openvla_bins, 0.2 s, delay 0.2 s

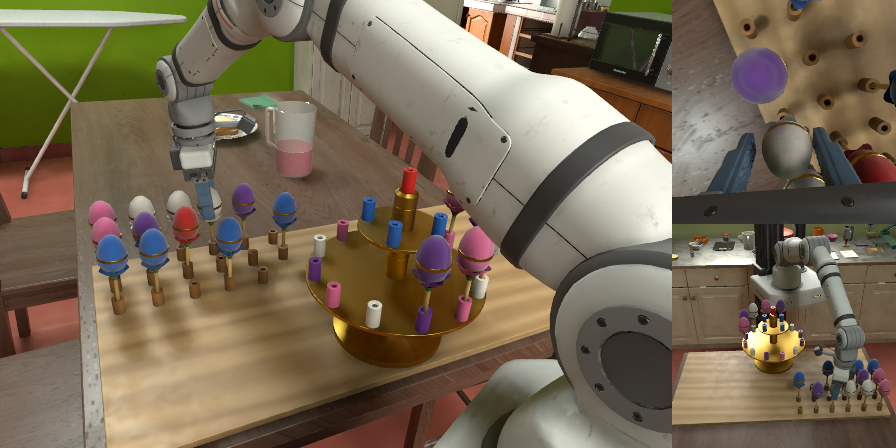R -225 -35 882, 4 86 51, 16 50 -85, 52. Base. Camera 535, 7 -87 -49

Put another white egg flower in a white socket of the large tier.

128 128 128 128 128 128 84 128 128 128
